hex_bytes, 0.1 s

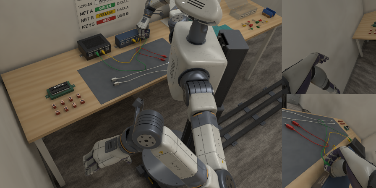R 63 1047 1501, 0 100 -3, -54 -2 -84, 6, tips 21 40 124, 26 64 127, 6 59 126, -10 43 56, -22 42 51. L -69 669 316, 0 100 0, 100 0 5, 96, tips 15 12 123, 21 -106 124, 4 -106 125, -13 -107 122, -28 -104 102. Base. Camera 1097, 3 75 66, 100 -4 0

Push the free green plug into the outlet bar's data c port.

8298288077ED80082FFFF800800800800800800800800800800800800800800800800800800800800800000800800800800800800800800800800800800800800800800800800
